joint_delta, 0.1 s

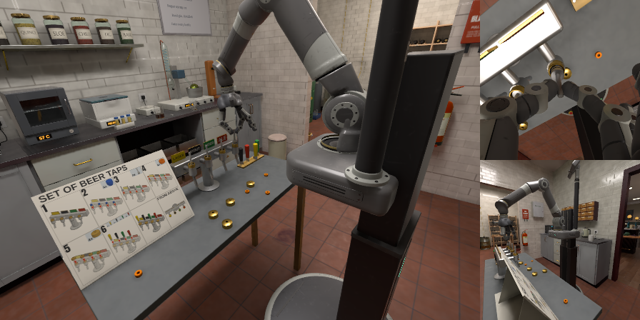R joints -16 29 -24 102 -9 64 93, 590 -40 1071, -4 -7 -100, -51 -86 8, 3, tips 0 -14 176, 30 97 176, 0 12 178, -30 94 176. Torso joints 846. Base. Camera -190 668 1392, 66 -62 -42, -70 -71 -6

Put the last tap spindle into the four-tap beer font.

R501503501503504492501497t500506498i500500500m500490496r500500500 B500500500
